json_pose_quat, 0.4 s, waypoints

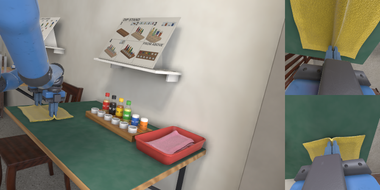R 432 270 29, 3 4 -100, -100 3 -3, 6. L 439 476 28, 5 1 -100, -100 3 -5, 6. Base. Camera -28 -700 384, 75 64 -19, 67 -73 15
{"right": {"position": [0.432, 0.270, 0.029], "rotation": [0.027, -0.697, 0.716, 0.005], "gripper": 0.006}, "left": {"position": [0.439, 0.476, 0.028], "rotation": [0.021, -0.695, 0.719, -0.011], "gripper": 0.006}, "base": [0.000, 0.000, 0.000]}

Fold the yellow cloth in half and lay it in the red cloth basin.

{"right": {"position": [0.449, 0.249, 0.101], "rotation": [0.133, -0.697, 0.704, 0.015], "gripper": 0.007}, "left": {"position": [0.455, 0.455, 0.099], "rotation": [0.129, -0.694, 0.706, -0.055], "gripper": 0.007}}
